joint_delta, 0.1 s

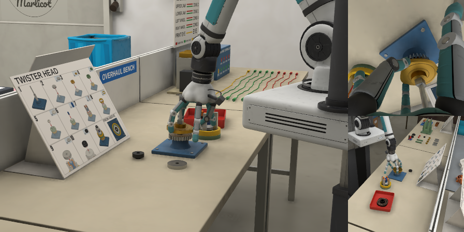R joints 2 24 129 7 21 -32, 484 1 74, 10 4 -99, 91 39 11, 86, tips 0 1 144, 95 -31 143, 45 61 147, -45 61 147, -96 -32 142. Torso joints 746. Camera -504 1169 490, 66 -71 -24, -73 -68 1

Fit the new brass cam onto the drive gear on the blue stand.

R501515500510482489485t501511493i505498496m482488501r519486501l500500500
